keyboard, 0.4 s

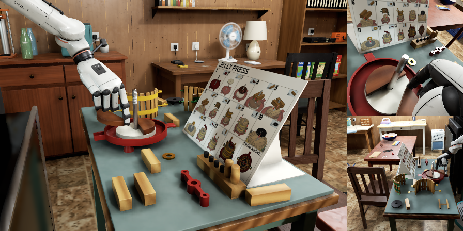R -210 302 947, 1 97 23, 77 14 -62, 88, tips 20 -8 177, 21 139 179, 9 63 89, -14 61 80, -31 59 72. Base. Camera 414, 0 31 95, 100 0 0

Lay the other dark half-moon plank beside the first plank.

> d29 f7 s4 k3 e16 l3 x15 thumb 2 -1 0
